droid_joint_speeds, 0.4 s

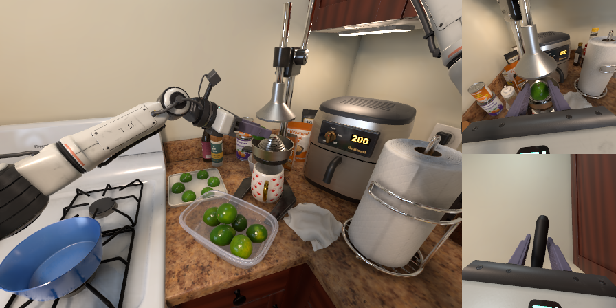R joints 108 14 -35 38 -129 30 5, 777 -198 1610, 91 27 31, 32 -94 -14, 44. L joints 88 17 -71 63 -74 43 -27, 678 -90 1176, 41 -82 -39, -89 -45 0, 46. Torso joints 382. Base. Head 0 29. Camera 161 -1 1379, 88 0 -48, 0 -100 0

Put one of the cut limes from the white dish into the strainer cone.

[0.00, 0.00, 0.00, 0.00, 0.00, 0.00, 0.00, 0.66, 0.02, -0.39, 0.04, -0.52, 0.05, 0.02, -0.22, 0.66, 0.000, 0.000, 0.000, 0.000, 0.00, 0.00]
